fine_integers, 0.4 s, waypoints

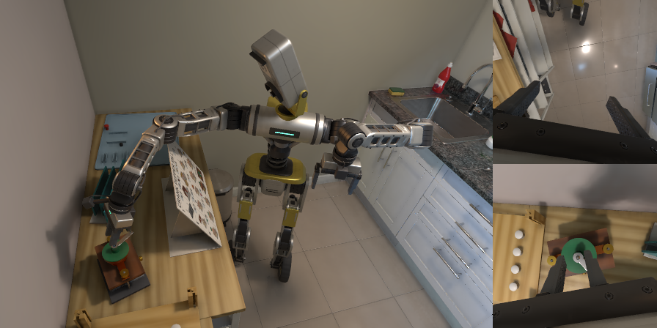R 608 -487 218, 25 -28 -93, -75 -66 0, 31. L 365 171 343, 0 0 -100, 0 100 0, 110. Base. Camera 1125 -63 1047, -75 -5 -66, -14 99 8
60787,-48672,21818,26794,-12074,5231,3056,36502,17095,34292,-12,31401,0,11000,0,0,0

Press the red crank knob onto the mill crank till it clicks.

60874,-48540,21790,26792,-12062,5216,3056,36460,17251,34305,-12,31401,-6,11000,1,-1,1246
